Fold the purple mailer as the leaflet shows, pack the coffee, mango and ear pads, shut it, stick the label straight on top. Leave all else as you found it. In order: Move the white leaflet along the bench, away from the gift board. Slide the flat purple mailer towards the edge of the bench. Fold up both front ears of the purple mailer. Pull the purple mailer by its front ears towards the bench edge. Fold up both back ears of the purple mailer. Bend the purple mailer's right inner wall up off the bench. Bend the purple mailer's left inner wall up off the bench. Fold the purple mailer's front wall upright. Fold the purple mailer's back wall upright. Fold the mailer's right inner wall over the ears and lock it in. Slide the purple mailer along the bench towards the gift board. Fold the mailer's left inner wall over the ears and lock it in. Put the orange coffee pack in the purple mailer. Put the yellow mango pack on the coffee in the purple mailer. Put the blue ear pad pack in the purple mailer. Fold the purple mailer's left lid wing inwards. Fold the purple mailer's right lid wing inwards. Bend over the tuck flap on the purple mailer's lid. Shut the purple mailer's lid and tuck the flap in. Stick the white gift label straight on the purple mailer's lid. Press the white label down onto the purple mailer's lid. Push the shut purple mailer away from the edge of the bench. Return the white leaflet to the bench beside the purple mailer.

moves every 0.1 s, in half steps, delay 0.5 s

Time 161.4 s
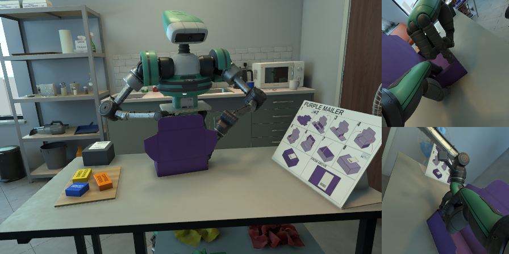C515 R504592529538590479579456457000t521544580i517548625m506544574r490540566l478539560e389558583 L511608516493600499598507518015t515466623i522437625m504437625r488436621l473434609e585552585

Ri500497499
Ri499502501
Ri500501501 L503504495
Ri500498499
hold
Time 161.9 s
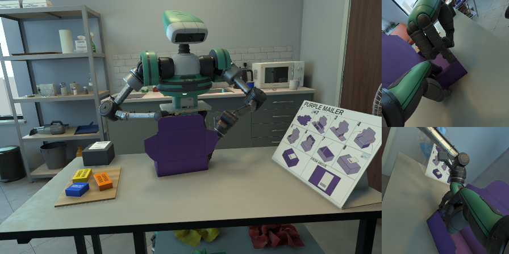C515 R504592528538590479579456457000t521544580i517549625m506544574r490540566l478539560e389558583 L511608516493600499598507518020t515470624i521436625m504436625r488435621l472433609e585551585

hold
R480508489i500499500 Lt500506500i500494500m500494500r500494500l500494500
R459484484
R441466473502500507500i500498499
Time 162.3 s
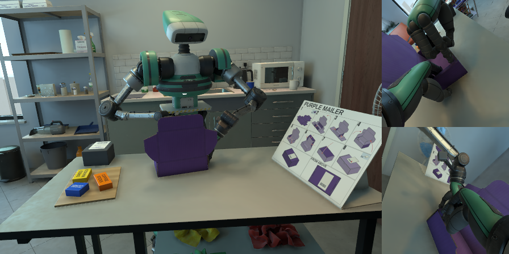C515 R504592528538590479579456457000t521544580i517549625m506544574r490540566l478539560e389558583 L511608515493600499598507518020t515471624i521436625m504436625r488435621l472433609e585552585

R423466467504498509500i500499500
R420474458507498514500i500501500
R422478448508498516500 L500498500
R423480445510498519500 L502486500
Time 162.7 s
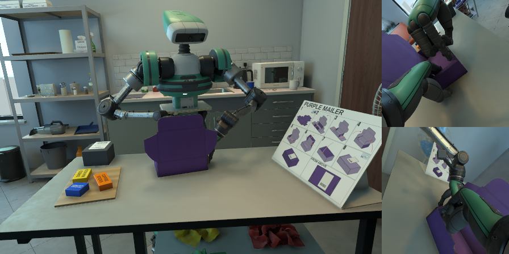C515 R501593527536591480580459456000t521544580i517548625m506544574r490540566l478539560e388557583 L511608515493600499598507518026t515474624i521433625m504433625r488432621l472430609e585552585

R420484446512496519500 L502466500
R416488457509494513500 L502438500500498500500
R411494466505492505500 L505418503500494502500
R408496470501492502500 L514424511499482506500
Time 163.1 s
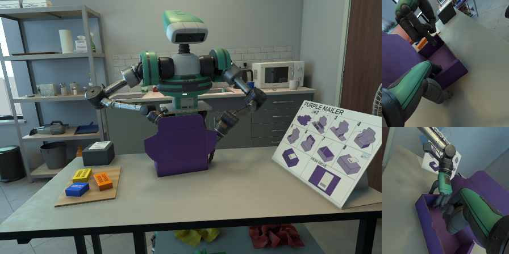C515 R485586520529594484583467455000t521544580i517547624m506544574r490540566l478539560e376538576 L511608515493600499598507518032t515476624i521430625m504430625r488429621l472427609e585552585

R410498470501492502500 L524444520497472512500
R410496470501492502500 L532456522497466514500
R410496472500492500500 L534462521497466512500e549484553
R408494470500492500500 L540474520498466508500
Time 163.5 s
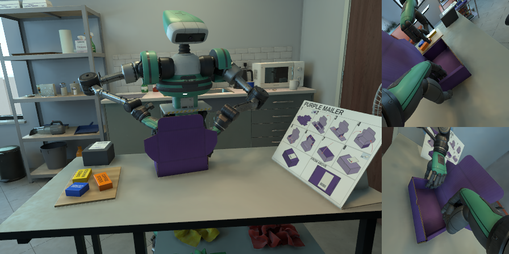C515 R466584509519598491588479457000t521544580i517548624m506544574r490540566l478539560e372520571 L512598515493600498598507519032t515476624i521430625m504430625r488429621l472427609e587549585

R414496471502492500500 L547488517499464504500
R446498483 L552494516499462504500
L552494516497464503500
R500500502500500502500 L552492516498464501500
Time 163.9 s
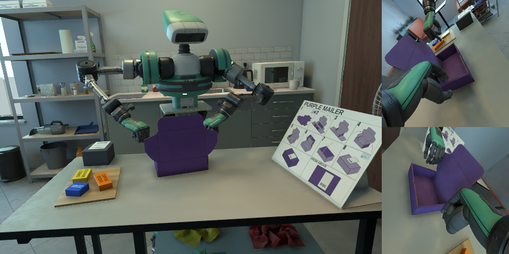C515 R446583502517598492591481462000t521544580i517548624m506544574r490540566l478539560e370505572 L517586519486599494591515539032t515476624i521430625m504430625r488429621l472427609e596547593

L550494516500466502500
L530496511500480502500
L509500504500494500500
hold
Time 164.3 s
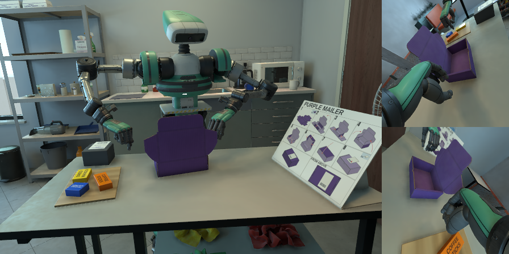C515 R432583498517598494592482466000t521544580i517548624m506544574r490540566l478539560e369501574 L527582522485598488576519562032t515476624i521430625m504430625r488429621l472427609e605543605

hold
hold
hold
L500498502
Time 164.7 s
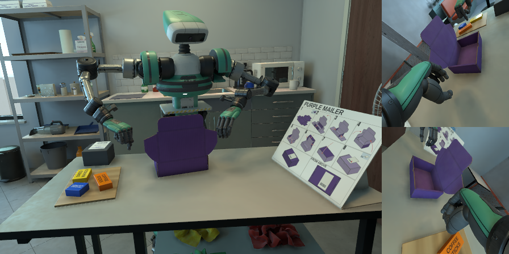C515 R432583498517598494592482466000t521544580i517548624m506544574r490540566l478539560e369501574 L535581525487598484563521575032t515476624i521430625m504430625r488429621l472427609e610539615

L499498504
L499498504
hold
hold
hold
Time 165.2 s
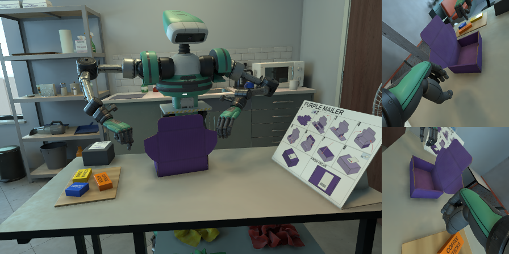C515 R432583498517598494592482466000t521544580i517548624m506544574r490540566l478539560e369501574 L535581525487598484563520575032t515476624i521430625m504430625r488429621l472427609e610539615

Rt500500504i499505502m500500502
Rt499496522i499521504m499501515r500498507l500499502
Rt497476540i500536504m498515536r499505532l501498520
Rt495452537i503544499m498547545r498536552l498515542
Rt496450519i504534497m499558532r498565543l494551542
Rt498470503i504523495m500538512r499558520l494562521
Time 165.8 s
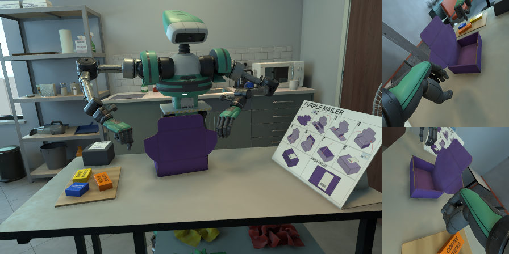C515 R432583498517598494592482466000t521544580i517548624m506544574r490540566l478539560e369501574 L535581525487598484563520575032t515476624i521430625m504430625r488429621l472427609e610539616

Rt499486498m500519501r500526502l497547499
Rm500509500r500510498l500518494
Rl500507496
hold
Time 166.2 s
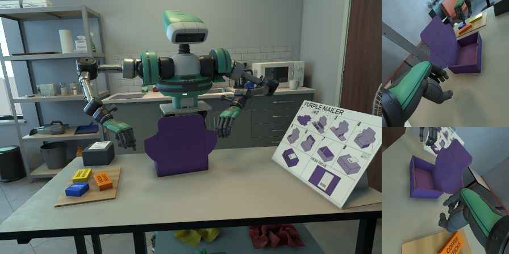C515 R432583498517598494592482466035t517522621i517583629m504561613r489547602l478538584e369501574 L535581525487598484563520575032t515476624i521430625m504430625r488429621l472427609e610539616

Rr500502500l500501499
hold
Rl500499501
hold
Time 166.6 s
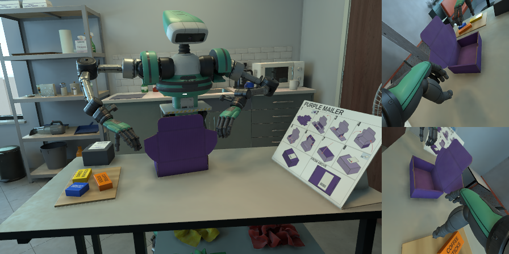C515 R432583498517598494592482466096t515489623i521602626m504604626r488602622l472601604e369501574 L535581525487598484563520575032t515476624i521430625m504430625r488429621l472427609e610539616

hold
Rl500501499
hold
hold
Rl500500501
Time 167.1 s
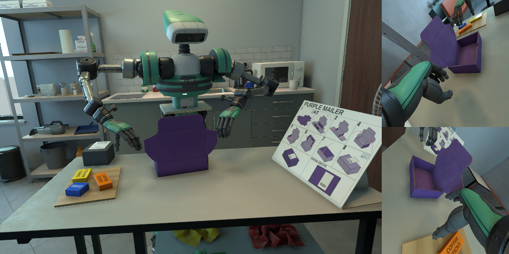C515 R432583498517598494592482466096t515488623i521602625m504606626r488607622l472603603e369501574 L535581525487598484563520575032t515476624i521430625m504430625r488429621l472427609e610539616

Rl501499501
Rl501500500
Rl500501499
hold
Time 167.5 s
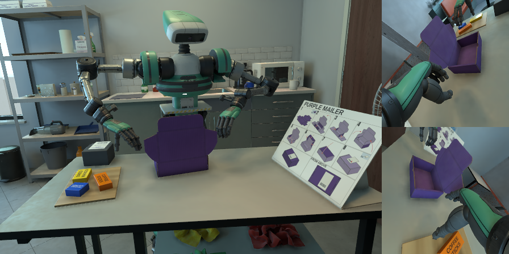C515 R432583498517598494592482466096t515488623i521602625m504606626r488607622l472604602e369501574 L535581525487598484563520575032t515476624i521430625m504430625r488429621l472427609e610539616

hold
hold
hold
hold
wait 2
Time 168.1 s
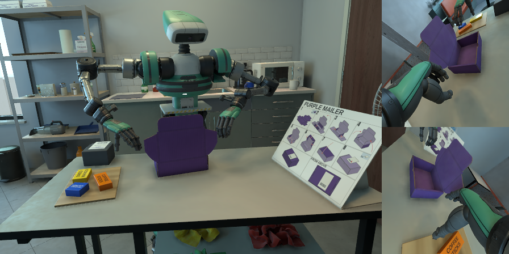C515 R432583498517598494592482466096t515488623i521602625m504606626r488607622l473602604e369501574 L535581525487598484563520575032t515476624i521430625m504430625r488429621l472427609e610539616

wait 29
R500500500
Re500508502
R502496490500508500500 L522492503498496501500e511484515
R506488475498522500500 L562480507495490503500
R509478463498532501500 L590466509493486504500
R511482464498536501500 L598470513492484506500
R512480460496538499500 L598468511490484506500
R512480460496538499500e501508496 L597468509491484504500
R512480460496536499500e499518498 L597468509493484504500
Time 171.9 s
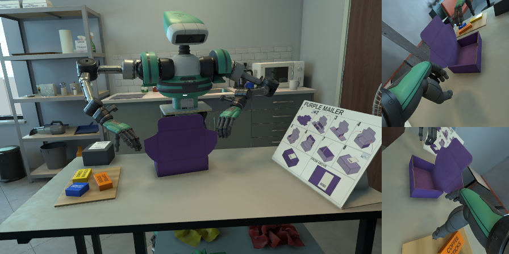C515 R432583497516598493591482464096t515488623i521602625m504606626r488607622l473601604e369502574 L537581526487598484562521575032t515476624i521430625m504430625r488429621l472427609e611538617

R512478460496536499500e500524492 L596468511493484504500
R512480460498536501500 L596468511490484506500
R512484460498538501500 L596470511490484506500
R511478455496538501500 L599464509491484504500
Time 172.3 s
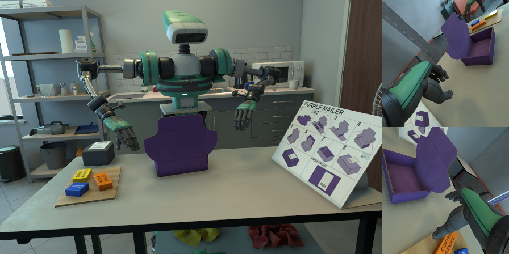C515 R434579489514598488579481442096t515488623i521602625m504606626r488607622l473601604e370501573 L557574528485596476553528580032t515476624i521430625m504430625r488429621l472427609e617522631

R508480457496538499500 L596468511493484504500
R508480457496538499500 L572474507495488505500
R510480457496538501500e533582475 L534488504497494503500
R510480457496536501500e540578470
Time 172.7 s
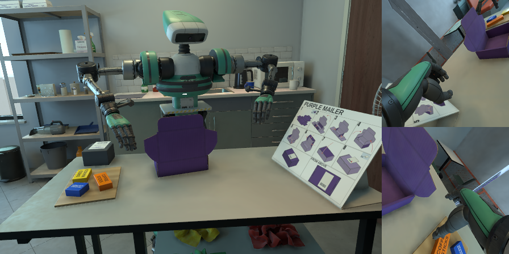C515 R437575480510598483561480423096t515488623i521602625m504606626r488607622l473601604e370507572 L577567530485594468542535584032t515476624i521430625m504430625r488429621l472427609e617505641

R510480459496536501500
R511486470498536501500t500502501i500502500m500498500r500498500l499502499
R511492486498536501500
R512498501496536501500t500504501i500501500m500500499r500496500l499500500
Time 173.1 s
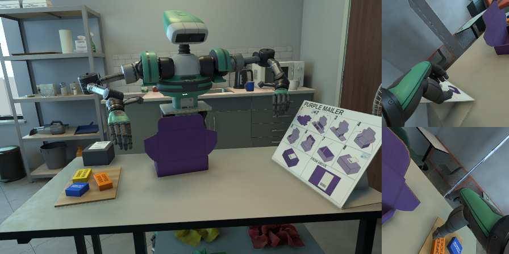C515 R439570470506597478537478410096t515488623i521602625m504606626r488607622l473601604e373521568 L597560531486591461531542585032t515476624i521430625m504430625r488429621l472427609e615498648

R511498505496538501500t500510503i500497501m500499500
R510498502498538501500t500503501i500495501m500498500l500498501
R510498502498536501500t500501500i500497500m500495500r500497500
R512498503498536501500t500501499i500500499m500495500r500495500l500499501
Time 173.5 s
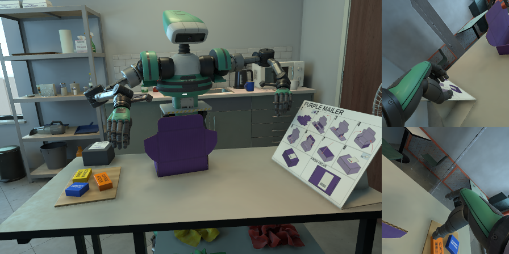C515 R441566462499597476511476404096t515488623i521603625m504606626r488606622l473601604e382536561 L598560531486591460530542586032t515476624i521430625m504430625r488429621l472427609e615498649

R512498503498536500500m500495500
R512498503498536500500t500503499i500504498m500495500r500496500l500498501
R510498502498536501500t500502500i500504498m500496500
R510498502498536501500t500504500i500508498m500495500r500496500l500498501
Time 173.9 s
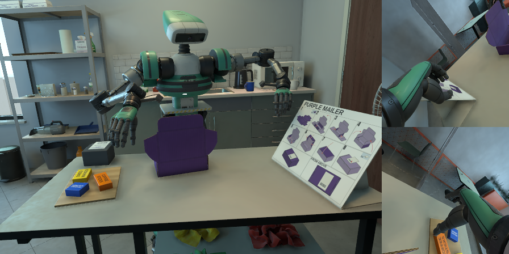C515 R443565462492596475484474405091t515496625i521599626m504604625r488603622l472599605e390543557 L598559531486591460530542586032t515476624i521430625m504430625r488429621l472427609e615498649

R510498502496536501500t500511501i500503499m500498500r500498500
R512498503496536501500t500502500i500505498m500498500r500498500l500499501
R512496501498536500500t500501500i500497499m500497500r500497500l500497501
R510496500498536500500t500501499i500492499m500495500r500495500l500497501e547496474
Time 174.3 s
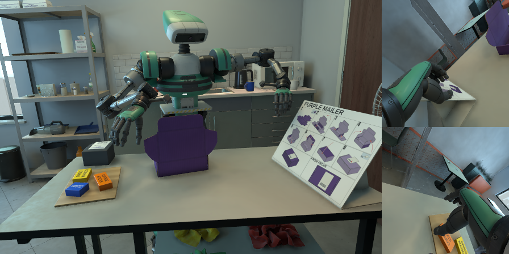C515 R445565462486596476459472413084t515497624i521595627m504598625r488597622l472597606e400548551 L598560531486591460530542586032t515476624i521430625m504430625r488429621l472427609e615498649

R515492499496534501500t500503500i500495501m500499500r500498500e575522489
R510496500498526501500t500514500i500496501m500496500r500498500l500498501e590544511
R503504505502514500500t499500500i501498500m500498500e558532514
Rt500497500i501499499
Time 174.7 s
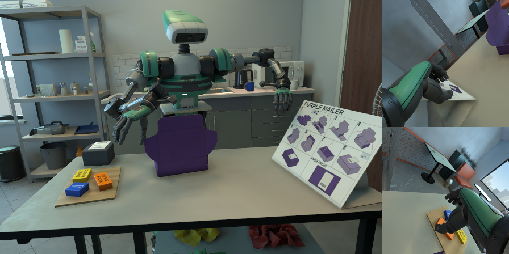C515 R447564463479595478437470428077t515505625i521599626m504594625r488594622l472595607e411550546 L598560531486591460530542586032t515476624i521430625m504430625r488429621l472427609e615498649

Ri500499499
Rt501501500i500501500m500499500
Rt500499500i500497500m499500500
Rm500501500 L502500500
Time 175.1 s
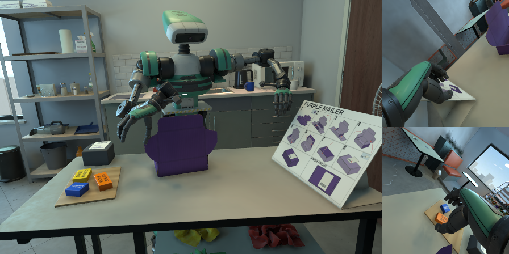C515 R449563463475595482422469446068t515508625i520593626m504590625r488590622l472592608e426555544 L598560531486591460530542586032t515476624i521430625m504430625r488429621l472427609e615498649

Rm500501500 B497495500
R500500500 B492486500
B487475500
B483467500
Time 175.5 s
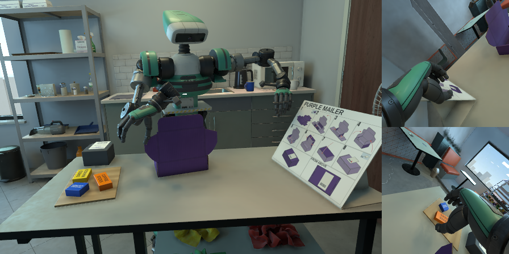C515 R449564464474595483421469448069t515506625i521591625m504588625r488590621l472591609e428556545 L598559531486591460530542586032t515476624i521430625m504430625r488429621l472427609e615498649

B480462500
B479460501
B479460501
B481464500
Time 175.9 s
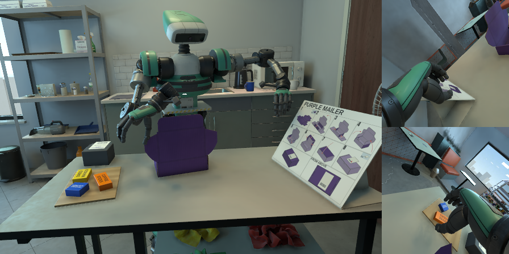C515 R448564464474595483421469447068t515506625i521588625m504589625r488590621l472591609e425556546 L597560532485591461530542586032t515476624i521430625m504430625r488429621l472427609e612498650

B484469500
B488477500
B492486500
hold
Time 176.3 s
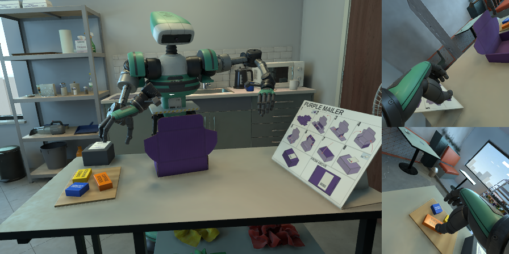C515 R429564468474595483421469448068t515505625i521588625m504589625r488590622l472591609e408556549 L577559536486591460530542586032t515476624i521430625m504430625r488429621l472427609e595498653

hold
hold
hold
hold
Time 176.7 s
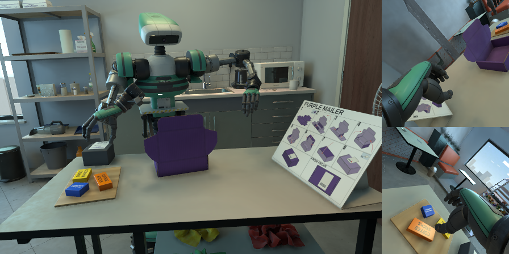C515 R413564471475595483421469447068t515505625i521588625m504589625r488590621l472591609e393556553 L562559539486591460530542586032t515476624i521430625m504430625r488429621l472427609e579498657

hold
hold
hold
R502532499503500495500
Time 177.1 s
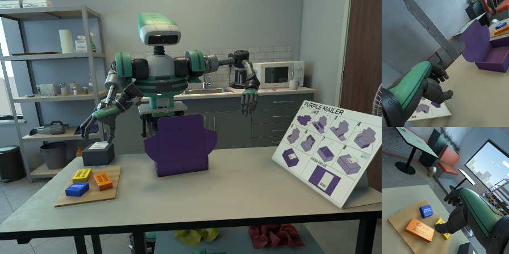C515 R413564472474595483421469447068t515505625i521588625m504589625r488590622l472591609e392556553 L562560540486591460530542586032t515476624i521430625m504430625r488429621l472427609e578498657

R499564498509500488500
R499576498510500484500
R499574498510500484500
R499574498510500484500
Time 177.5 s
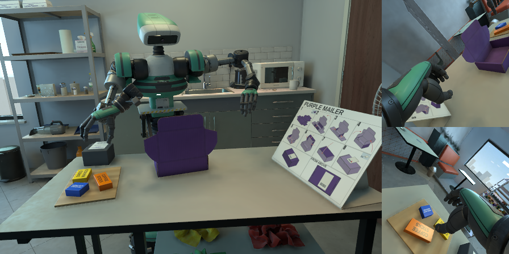C515 R412564472474595483421469447068t515505625i521588625m504589625r488590622l472591609e392556553 L561559540486591460530542586032t515476624i521430625m504430625r488429621l472427609e578498657

R500570498508502485500
R500542500504500491500
R500514500
R498500500500500500500
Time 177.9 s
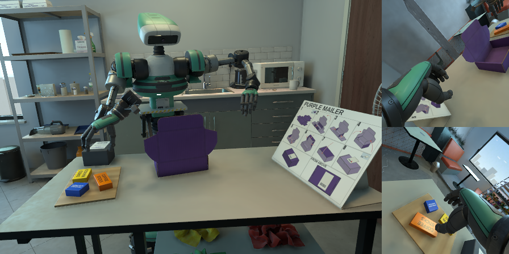C515 R413575472481598488419478446068t515505625i521588625m504589625r488590622l472591609e393559556 L562560540486591460530542586032t515476624i521430625m504430625r488429621l472427609e578498657

hold
R500498500
hold
R500504500500500498500t500502500i500497500m500497500r499497500l500498501
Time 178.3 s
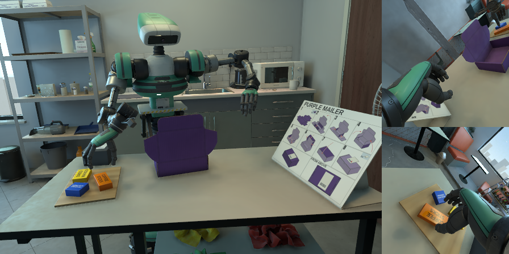C515 R413589471491599494417489445068t515505625i521588625m504589625r488590622l472591609e394562559 L562560540486591460530542586032t515476624i521430625m504430625r488429621l472427609e578498657

R492528498504504493500t500503500i500498500m500499500
R486552497508506485500t500507500i500496500m500498500r500497500l500498500
R488560497507506487500t500499500i500499500e497504505
R492554500504504493500t500504500i500497500m500497500r500494500l500494500
R496546499t500501500m500498500r500498500l500498500
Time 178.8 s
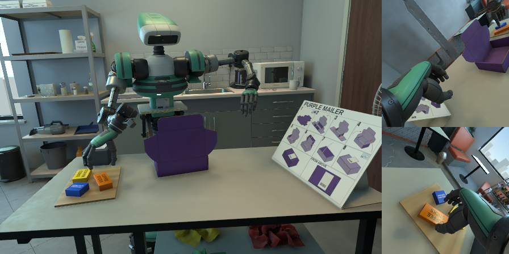C515 R413589471491599494417490445068t515506625i521588625m504589625r488589622l472591609e394562559 L562560540486591460530542586032t515476624i521430625m504430625r488429621l472427609e578498657

R500536500500500498500t500507500i500492500m500493500r500494500l500494500
R500520500t500511500i500489500m500488500r500495500
Rt500501500i500499500m500499500r500495500l500496500
Rt500503500i500500499m500501500r500496500l500497500
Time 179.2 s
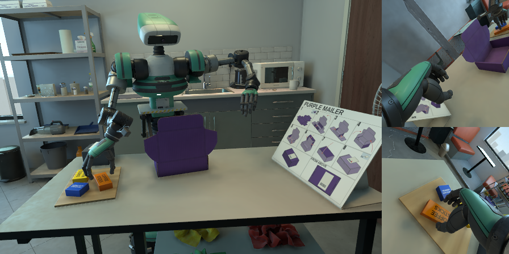C515 R411600471499600499414499448062t515509625i521585625m504586625r488586622l472588609e394563560 L562560540486591460530542586032t515476624i521430625m504430625r488429621l472427609e578498657

Rt501506499i500499500
Rt501509499i500495500m500497500r500496500l500495500
Rt500508499i500495500m500496499r500499500
Rt500508499i500494499m500496499r500498500l500496500
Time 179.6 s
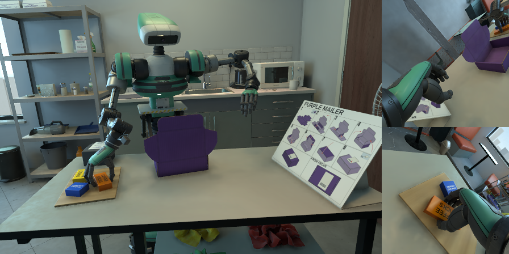C515 R411606471500600500414500448046t515516625i521576625m504577626r487579622l472581609e394564561 L562560540486591460530542586032t515476624i521430625m504430625r488429621l472427609e578498657

hold
Rt500509499
hold
hold
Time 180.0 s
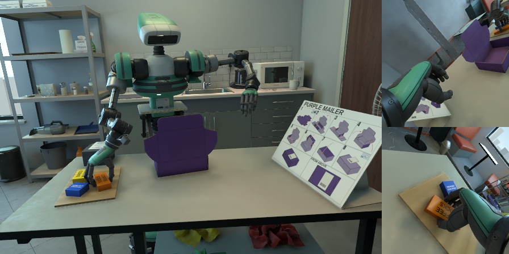C515 R411606471500600500414500448045t515518624i521577625m504578625r487576622l472576609e394564561 L562560540486591460530542586032t515476624i521430625m504430625r488429621l472427609e578498657

R501456502
R505418505500496500500
R519430517498484501500
R536464529497470503500
R543482537497464503500
R543484537496464501500
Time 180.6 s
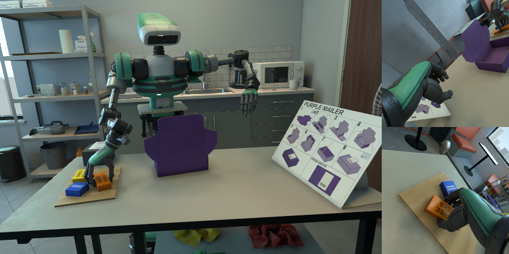C515 R411606471500600500414500448044t516517625i521576625m504577625r487576622l472574609e394564561 L562560540486591460530542586032t515476624i521430625m504430625r488429621l472427609e578498657

R545486537496464501500
R543486537496464501500e472508522
R542486539496464501500e471504520
R540486538496464501500
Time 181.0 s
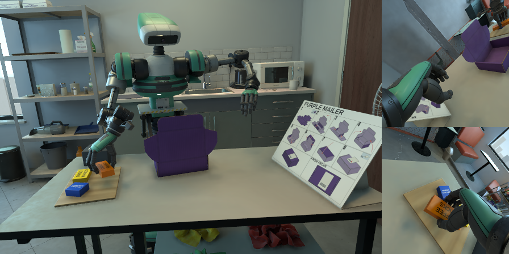C515 R415593474499600498421498439044t516517625i521576625m504577625r487576622l472574609e391564562 L562560540486591460530542586032t515476624i521430625m504430625r488429621l472427609e578498657

R543484537498464501500
R543486537498464501500
R543486537496464501500t499509498m500499500l501500500
R543486537496464501500
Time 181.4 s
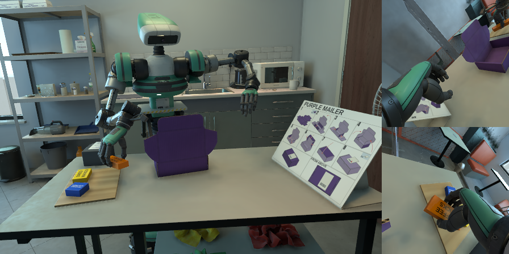C515 R424590482499600494440494420044t516517625i521576625m504577625r487576622l472574609e386567568 L562560540486591460530542586032t515476624i521430625m504430625r488429621l472427609e578498657

R551488537496466501500
R564492534496466501500
R581498532498468501500
R595504531498470501500e534504486
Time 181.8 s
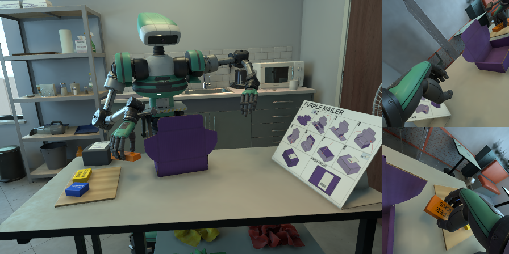C515 R434587490499600491464491407044t516517625i521576625m504577625r487576622l472574609e381568572 L562560540486591460530542586032t515476624i521430625m504430625r488429621l472427609e578498657

R604506529496470501500e541504483
R604506529496470501500e546504486
R602506530496470501500e548502489
R594504529498472501500r500498499l499500500e546500488
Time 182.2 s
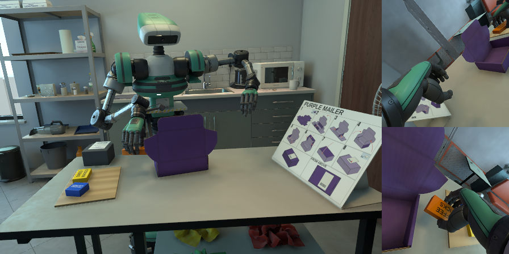C515 R445584498501599487490487401044t515518624i521576625m504577625r487576622l473575609e380568574 L561559540486591460530542586032t515476624i521430625m504430625r488429621l472427609e578498657

R557502518498482500500
R519500507
hold
R498500500
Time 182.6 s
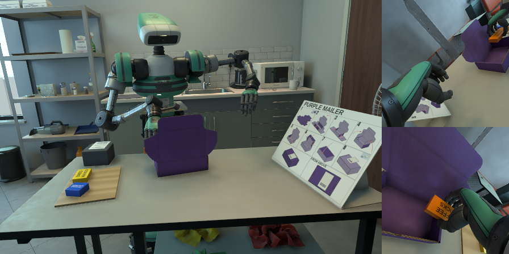C515 R467585504502599484512484402044t515518624i521576625m504577625r487576622l473575609e388569571 L562560540486591460530542586032t515476624i521430625m504430625r488429621l472427609e578498657

hold
hold
R498524493516502504500
R496550489527502507500
